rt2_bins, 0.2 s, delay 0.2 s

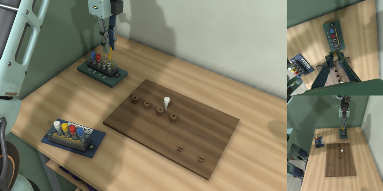R 596 189 150, -1 -1 -100, 100 -6 -1, 16. Base. Camera -22 -306 676, 63 36 -69, 52 -85 3

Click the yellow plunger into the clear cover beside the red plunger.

0 130 134 125 128 128 128 255 128 128 128
